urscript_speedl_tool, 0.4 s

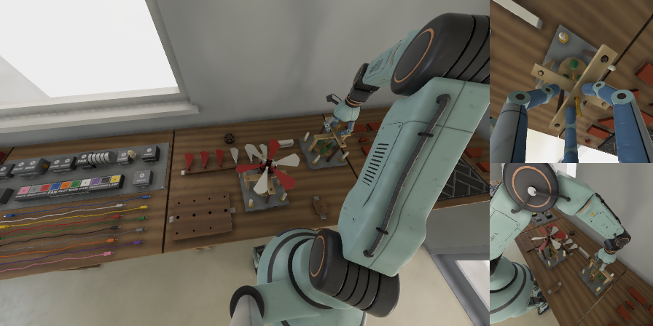R 414 565 520, 2 100 2, 99 -2 14, 40, tips 0 -29 147, 26 12 145, -24 12 144. Base. Camera 754, 0 86 51, 100 0 0

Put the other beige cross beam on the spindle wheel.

speedl(in_tool([0.000, 0.001, -0.051, 0.00, 0.00, 0.00]), a=5)
rq_move(171)
set_thumb([0.000, 0.000, 0.000])
set_index([-0.001, 0.006, 0.005])
set_middle([-0.004, 0.004, 0.003])
set_base([0.000, 0.000, 0.000])
